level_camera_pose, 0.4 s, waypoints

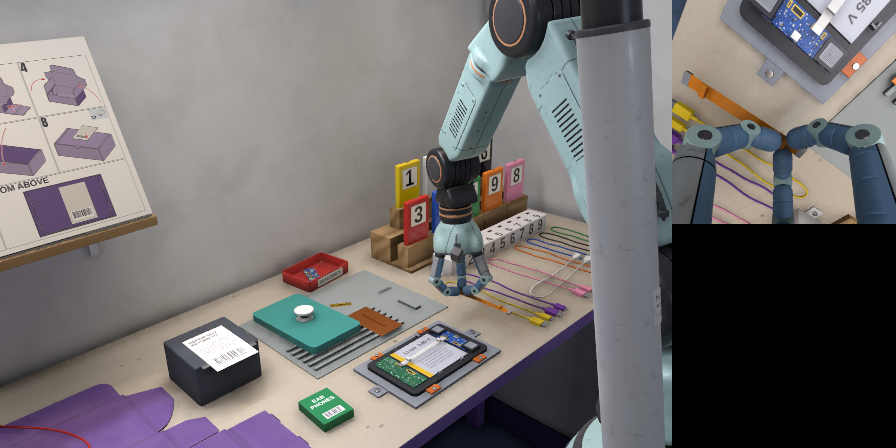R 211 570 1043, 7 99 -7, -75 10 65, 8, tips 0 -12 131, 11 5 132, -12 5 131. Base. Camera 1426, -2 37 93, 100 5 0
R553643511507599493425510565008t500500500i500500500m500500500 B500500500

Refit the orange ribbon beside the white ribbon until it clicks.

R543640496508600497403509523004i497499499m503499499
